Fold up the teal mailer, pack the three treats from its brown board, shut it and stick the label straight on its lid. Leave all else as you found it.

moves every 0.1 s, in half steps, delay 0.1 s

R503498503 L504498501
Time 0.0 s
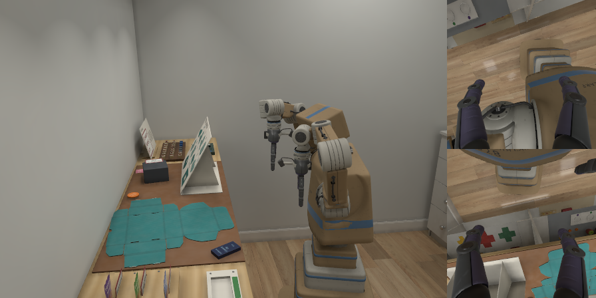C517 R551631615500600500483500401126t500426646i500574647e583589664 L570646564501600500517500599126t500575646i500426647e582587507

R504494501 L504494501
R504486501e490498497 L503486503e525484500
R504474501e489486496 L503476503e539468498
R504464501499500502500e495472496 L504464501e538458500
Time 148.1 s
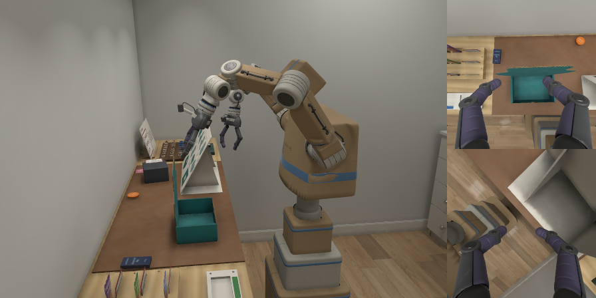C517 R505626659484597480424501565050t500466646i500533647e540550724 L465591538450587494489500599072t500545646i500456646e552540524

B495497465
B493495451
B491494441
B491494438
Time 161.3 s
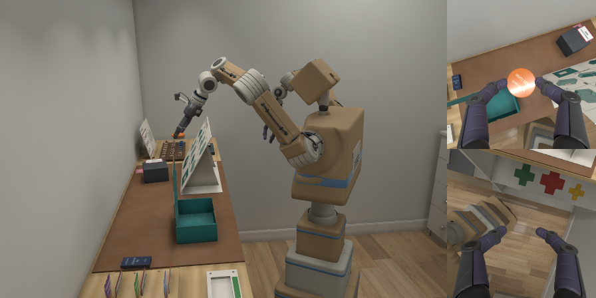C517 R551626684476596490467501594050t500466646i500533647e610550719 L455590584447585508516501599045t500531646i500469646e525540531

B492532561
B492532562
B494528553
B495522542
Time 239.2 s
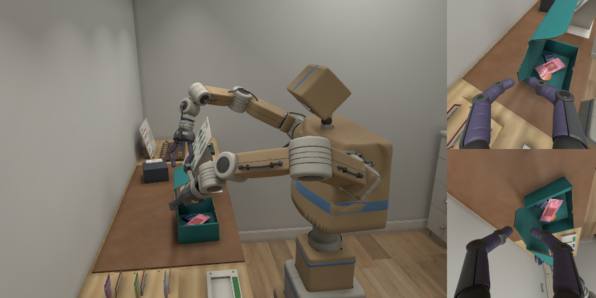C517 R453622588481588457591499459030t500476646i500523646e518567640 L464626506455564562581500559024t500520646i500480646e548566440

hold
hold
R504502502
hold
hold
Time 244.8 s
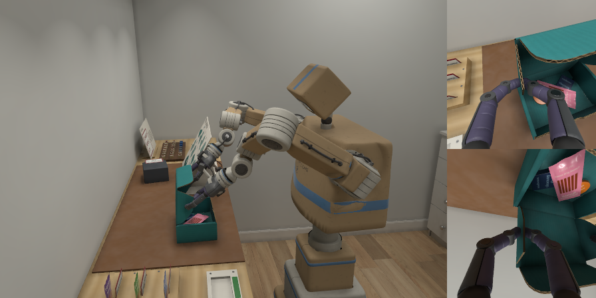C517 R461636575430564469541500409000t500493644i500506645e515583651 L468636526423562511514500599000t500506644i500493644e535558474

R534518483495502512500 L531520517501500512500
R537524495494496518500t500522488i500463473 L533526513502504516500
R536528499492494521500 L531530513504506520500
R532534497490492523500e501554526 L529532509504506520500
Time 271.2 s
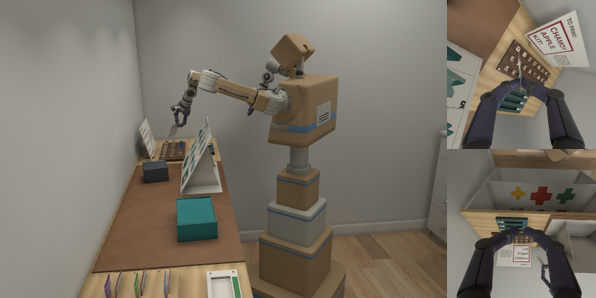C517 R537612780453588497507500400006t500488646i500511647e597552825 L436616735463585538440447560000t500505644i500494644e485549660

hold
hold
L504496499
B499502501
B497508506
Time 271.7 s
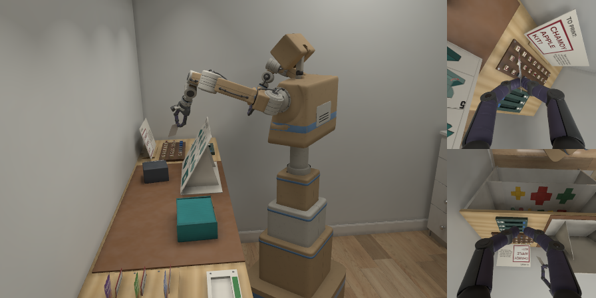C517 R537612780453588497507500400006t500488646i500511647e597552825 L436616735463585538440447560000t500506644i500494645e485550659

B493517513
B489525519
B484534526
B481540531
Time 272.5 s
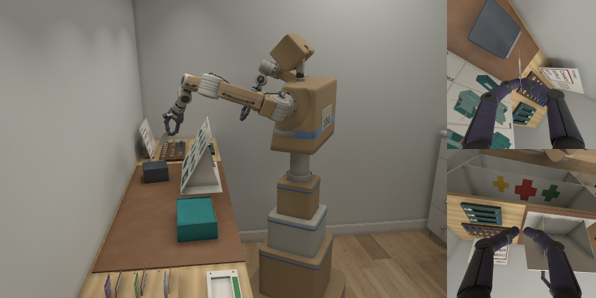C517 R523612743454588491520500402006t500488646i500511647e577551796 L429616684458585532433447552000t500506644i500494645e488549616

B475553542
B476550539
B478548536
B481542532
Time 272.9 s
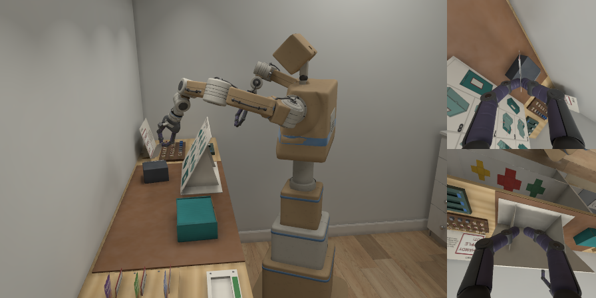C517 R515612704456588485533501406006t500488646i500511647e559552761 L429616634454585527426447542000t500506644i500494645e499549571

B484536528
B487529523
B491520515
B495511508
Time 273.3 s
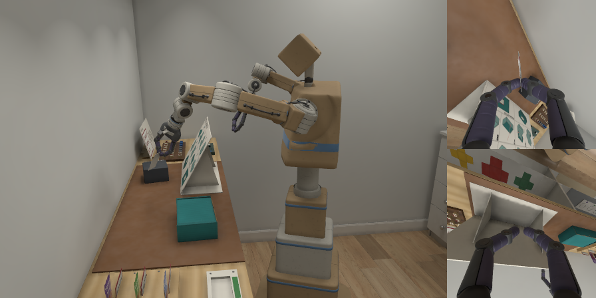C517 R512612684457588482540501408006t500488646i500511647e554552747 L432616607452585523424447537000t500506644i500494645e504549553

B498506504
B499509507
B499519514
B498531522
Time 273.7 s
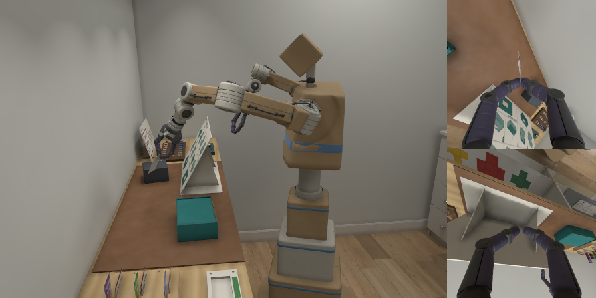C517 R512612679457588480542500409006t500488646i500511647e552552742 L433615600452585522423447535000t500506644i500494645e506549547

B496541529
B495549535
B495555540
B494559543
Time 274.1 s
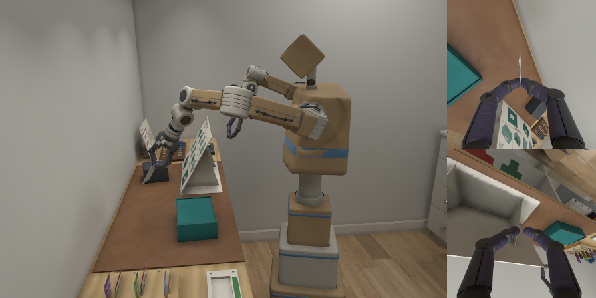C517 R505612653459588477550500413006t500488646i500511647e539551719 L434616568450585518420447528000t500506644i500494645e512550521

B494562544
B494562544
B494559543
B494554539
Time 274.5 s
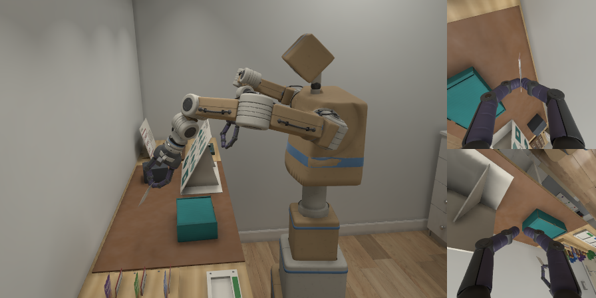C517 R500612614462588472561500421006t500488646i500511647e525552685 L440616521448585511417447517000t500506644i500494645e524549485

B495549535
B496539528
B497530522
B498519514
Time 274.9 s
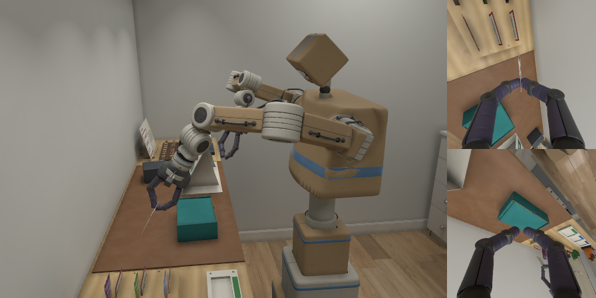C517 R499612583466588468569501428006t500488646i500511647e517552657 L450616483447585506416447508000t500506644i500494645e537549458

hold
hold
hold
hold
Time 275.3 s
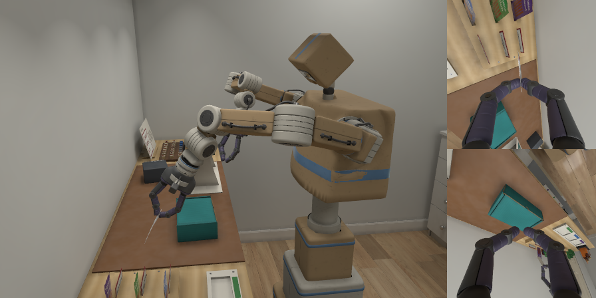C517 R500612577466588467571500429006t500488646i500511647e515552650 L453615476447585504415447506000t500506644i500494645e540549452

hold
R474520501500500502500e500508516 L515500536500516498500
R443546508498498504500e503514528 L525502577501534494500
R426558513494496503500e501530532 L528506599503544494500
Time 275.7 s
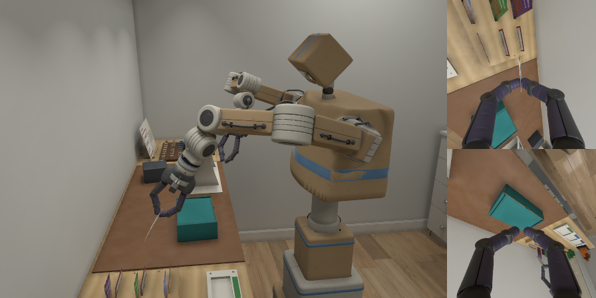C517 R497614576466588467571501429006t500488646i500511647e515552651 L454616479448585507415448510000t500506644i500494645e540549452

R418562514491496505500e497550532 L528510605505550494500
R420560512491496507500e495560526 L526512599504550496500t500488494i500514494
R423560510493496507500 L527516597506550499500t500486492i500517491
R433552511493498507500 L525518595508550501500t500483490i500521488
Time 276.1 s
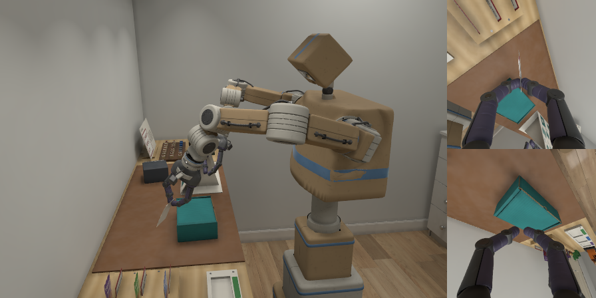C517 R480628578465586462573500431006t500488646i500511647e515561657 L460619501457587525422450538000t500505644i500494645e537550455

R445542511 L525522595508550503500t500481488i500525485
R469524507498500504500 L525522593510548505500t500479486i500528482
L525526593511548507500t500480487i500527484
L525528591513548509500t500479487i500528483
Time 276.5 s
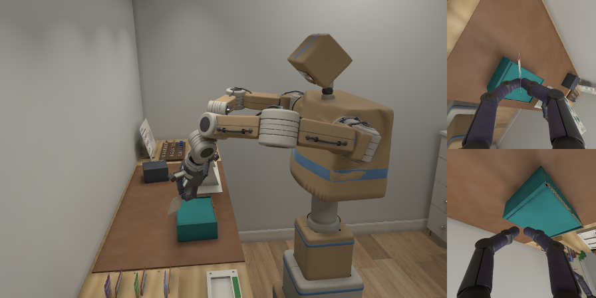C517 R468637580463583459574500432006t500488646i500511647e515569658 L466624525470583546445445563000t500505644i500494644e532556461

L525528589513546509500t500477485i500531480
L527528589515546512500
L528530587515544514500
L525526575515538512500
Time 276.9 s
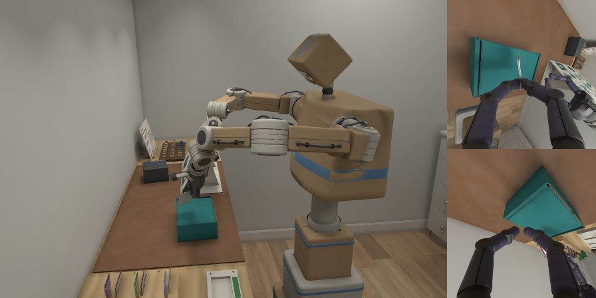C517 R468637580462583459574500432006t500488646i500511647e515569659 L471630542482577561470437572000t500504644i500494644e528562466

L522520558513530509500
L515510532507516507500t500480487i500528483
L507502509t500484491i500521489
Lt500490495i500512495
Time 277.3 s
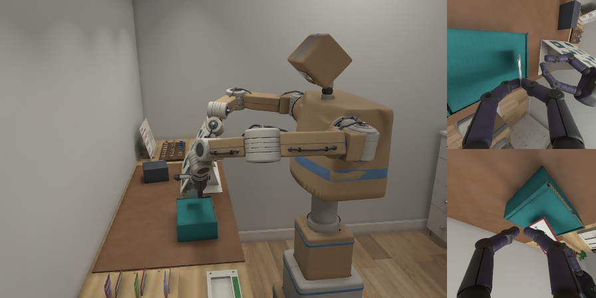C517 R468637580462583459574500432006t500488646i500511647e515569659 L475635555491571570491430570000t500504644i500494644e525568472

Lt500491495i500511495
hold
hold
R502496498
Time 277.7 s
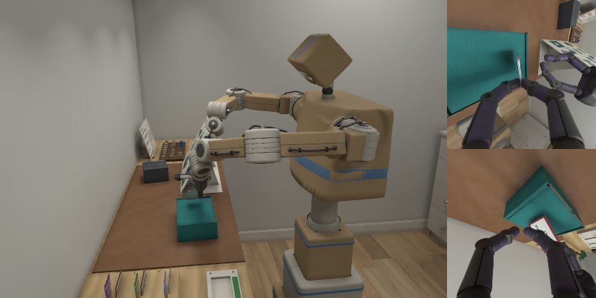C517 R468637580462583459574500432006t500488646i500511647e515569659 L475635555491571570491429570000t500505644i500493645e525568472

R502496496 L502498496
hold
hold
L504496498
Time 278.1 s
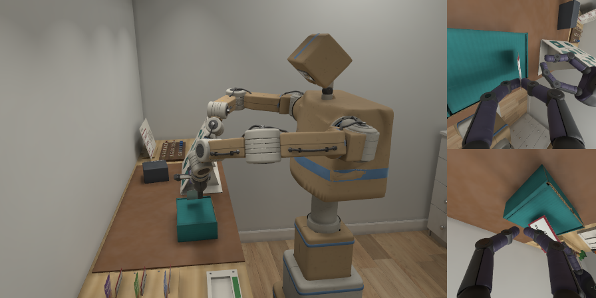C517 R468637580462583459574500432006t500488646i500511647e514569658 L475635555491571570491429570000t500505644i500493645e526568471

hold
L502504498502502500500
L502518498504506502500
L504526496504508502500
L505528490
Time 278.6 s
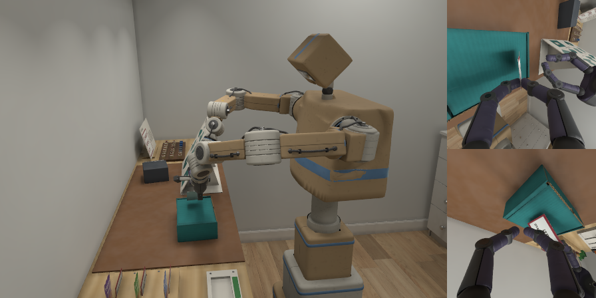C517 R468637580462583459574500432006t500488646i500511647e514569658 L475637555492570571492428569000t500505644i500493645e525570471

L505526486
L506526484
L506528484
L503530486
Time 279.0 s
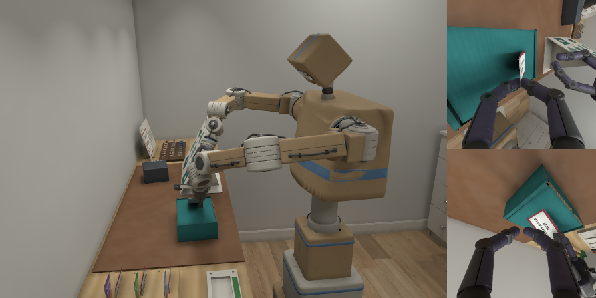C517 R468637580462583459574500432006t500488646i500511647e515569658 L475645552493569572494428569000t500505644i500493645e526575470

L503522492
hold
hold
L504498500
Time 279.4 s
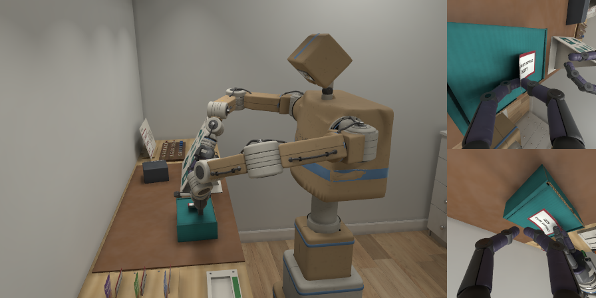C517 R468637580462583459574500432006t500488646i500511647e515569658 L475649551493569572494428569000t500505644i500493645e526577470

hold
hold
hold
hold
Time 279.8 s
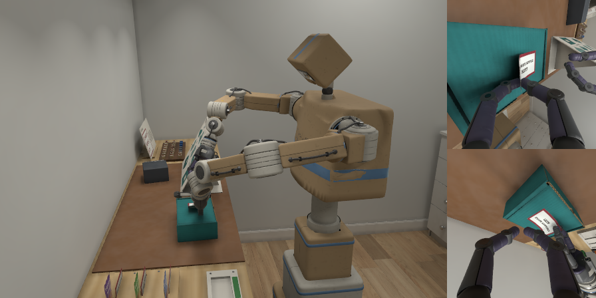C517 R468637580462583459574500432006t500488646i500511647e514569658 L475649551493569572494428569000t500505644i500493645e526577470

hold
R506508480 L506496501
R508518461
R509522451
R509522453 L502498500
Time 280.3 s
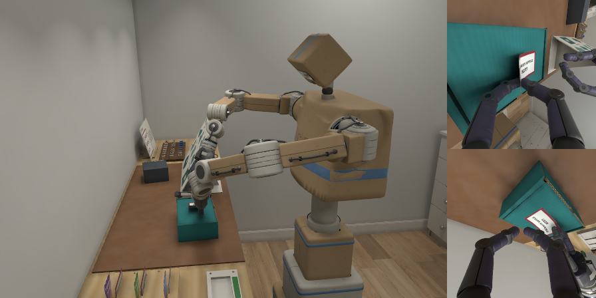C517 R469639576463583459574500432006t500488646i500511647e513571654 L476649551493569572494428569000t500505644i500493645e526577470

R510526459
R507526469
R506530478
R505530488
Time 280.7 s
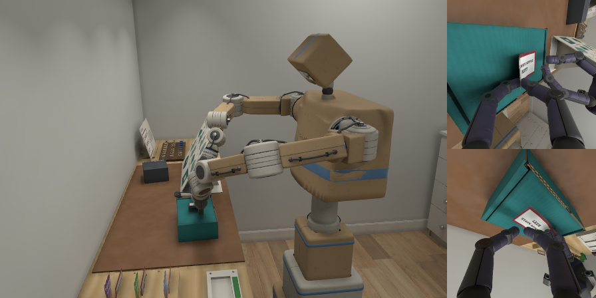C517 R470645567463583459574500432006t500488646i500511647e511575646 L476649551493569572494428569000t500505644i500493645e526577470

R504522496
R502510500
R502506500
R502506500
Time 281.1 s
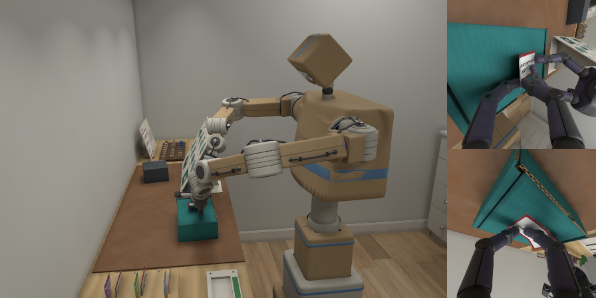C517 R470651565462583459574500432006t500489646i500511647e511578645 L476649551493569572494428569000t500505644i500493645e526577470

R504506500
R504506502500500500500t500500501
hold
hold
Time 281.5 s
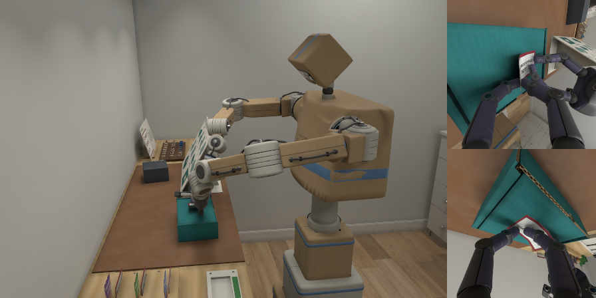C517 R470651565462583459573500432006t500489645i500511647e511579645 L476649551493569572494428569000t500505644i500493645e526577470

R504506500t500499501 Lt500493496i500509496
Lt500497499i500503499
Rt500498501 Lt500501500i500499500
Lt500503500i500497500
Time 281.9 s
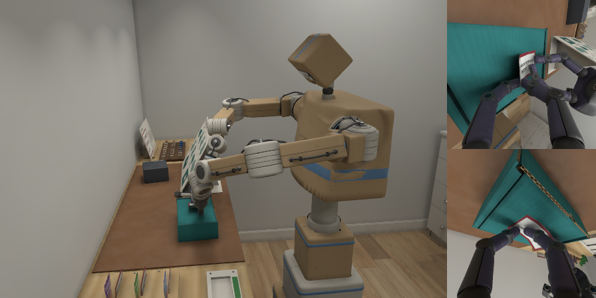C517 R470651565461583459573501432005t500489646i500511647e511579645 L476649551493569572494428569000t500506644i500493645e526577470

Lt500505500i500495500
Lt500511501i500489501
Li500487501
Rt500497502 Lt500507501i500488501
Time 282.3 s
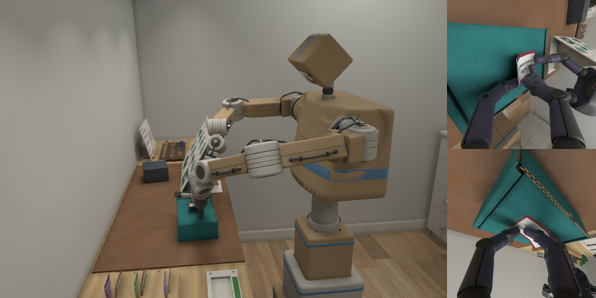C517 R470651565461583459573501432005t500489646i500511647e511579645 L476649551493569572494428569008t500512645i500488645e526577470

Li500489502
Li500490502
Li500490502
L502500496i500490502
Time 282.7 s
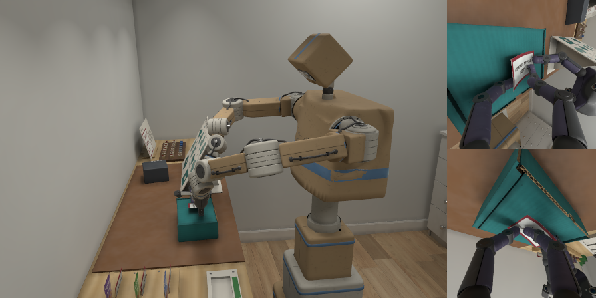C517 R470651565461583459573501432005t500490646i500511647e511579645 L476648551493569572494428569019t500519646i500482645e526577470

hold
Rt500496502 L502498496i500490502
Lt500501500i500490502
L502498496i500491502
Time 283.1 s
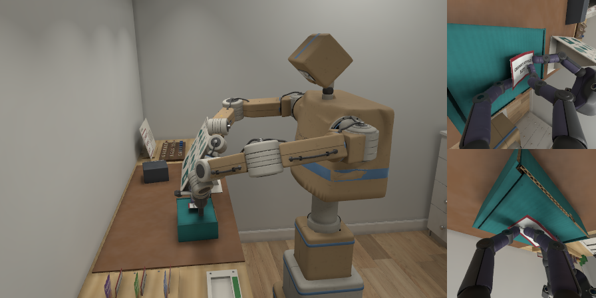C517 R470651565461583459573501432005t500490646i500511647e511579645 L476648551493569572494428569022t500519646i500480646e526576470

L503496494
Rt500495502 L506494482i500493502
R504504498 L507492471
R505494494t500494502 L510490463i500496500
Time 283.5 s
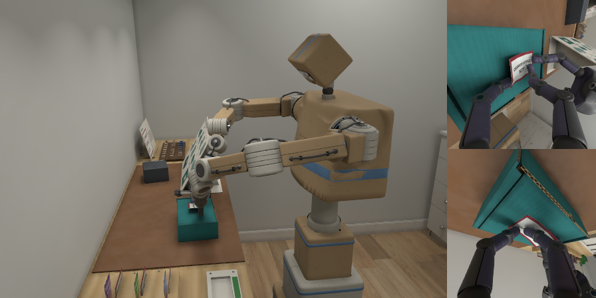C517 R470651565461582459574500432004t500490646i500511647e511579645 L476647551493569572494428569026t500520646i500477648e526576469

R505486490t500493502e497484488 L512484459i500498499
R506486478t500497500 L522468456i500501499
R507496475t500502499 L533454453i500502499
R506508482t500504499 L537446447i500503499
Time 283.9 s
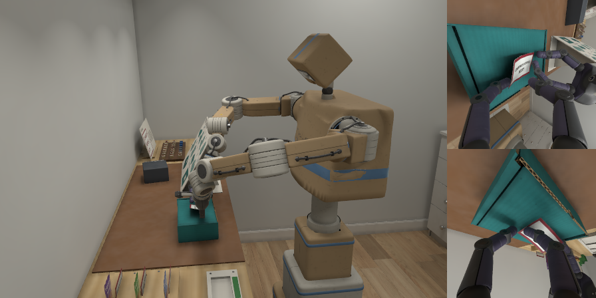C517 R470649562462583459574500432010t500484647i500511647e510576642 L478644542493569572494428569029t500520646i500474648e529573462

R505516494 L540446446i500504499e535460449
L542444442i500504499
L542448442i500504500
R505496494 L528468463
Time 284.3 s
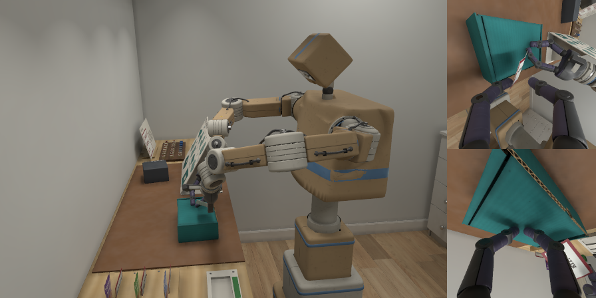C517 R470651560461583459573501432007t500488646i500511647e510578640 L487631528492569572494428569024t500520646i500479646e540563446

R507486487t500501500 Li500502500
R506486477
R507496475 Li500501500
R506508482
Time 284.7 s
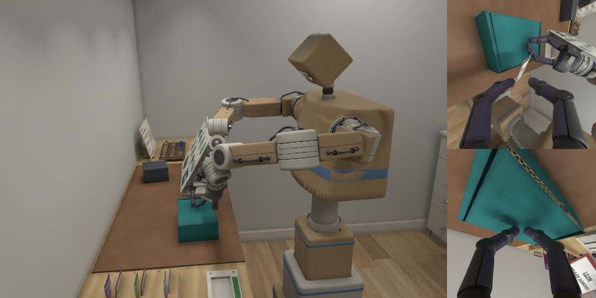C517 R471649556462583459574500432006t500489646i500511647e510577636 L489629525493569572494428569022t500520646i500481647e542562444

R505514494
R502510502
R504506502t500499500
R504494496
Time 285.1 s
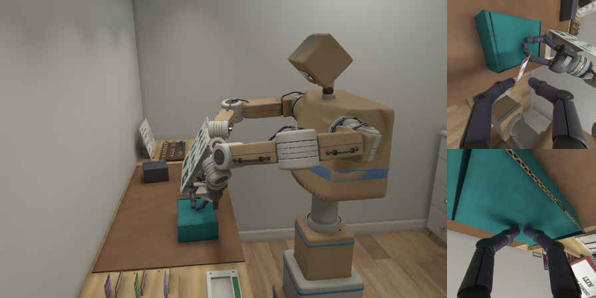C517 R471651554461583459573501432005t500490646i500511647e510578635 L489629525493569572494428569022t500520646i500481647e542562444

R505484486
R506486477 Li500499500
R509496473
R506508482
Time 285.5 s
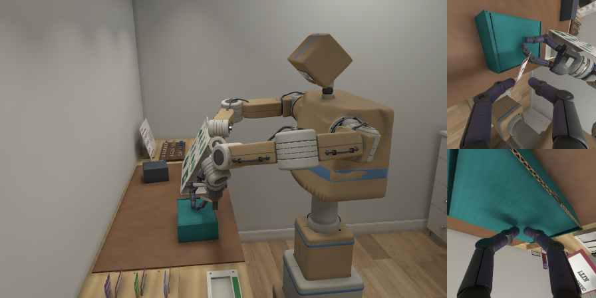C517 R472649551462583459574500432006t500489646i500511647e510577632 L489629525493569572494428569022t500520646i500481647e542562444

R505516494
R502512502
hold
hold
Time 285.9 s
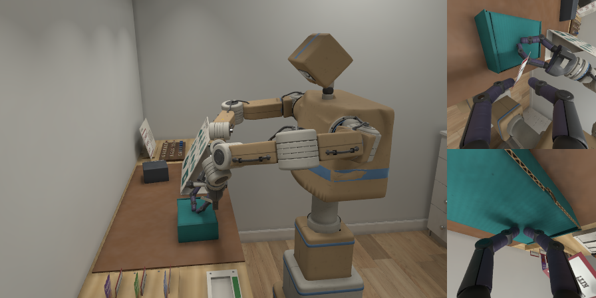C517 R472651548462583459573500432006t500489645i500511647e510579629 L489629525493569572494428569023t500520646i500480647e542562444

hold
Rt500499501
hold
L500496502
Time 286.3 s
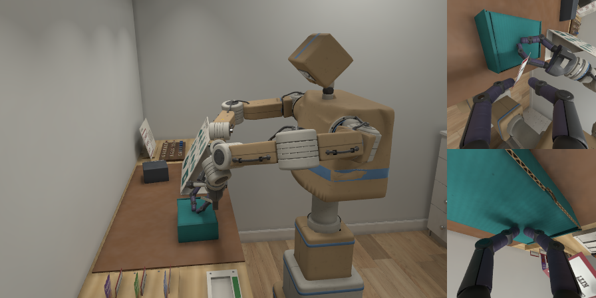C517 R472651548462583459574500432006t500489645i500511647e510579629 L489629525493569572494428569023t500520646i500480647e542562444

hold
Rt500499502
L502498502
Li500500499
